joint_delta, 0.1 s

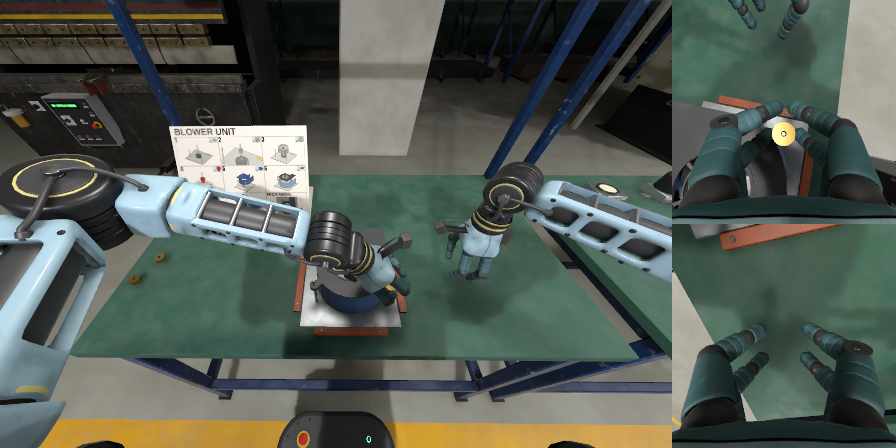R joints 86 69 -86 115 -92 91 -125, 429 -289 109, -1 0 -100, 99 -17 0, 35, tips 19 -25 131, 19 26 131, -19 27 131, -19 -26 131. L joints 100 20 -106 115 -103 36 -66, 377 -129 124, 12 -63 -76, -98 -19 0, 3, tips 18 11 128, 19 -9 127, -19 -18 131, -19 18 131. Torso joints 699. Base. Head 0 46. Camera 134 -1 550, 70 0 -72, 0 -100 0

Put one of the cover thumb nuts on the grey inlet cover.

R500500500500500500500501t500500500i500500500m500500500r500500500 L499500499499499499500534t500517503i500481504m500492500r500509500 B500500500 E501500
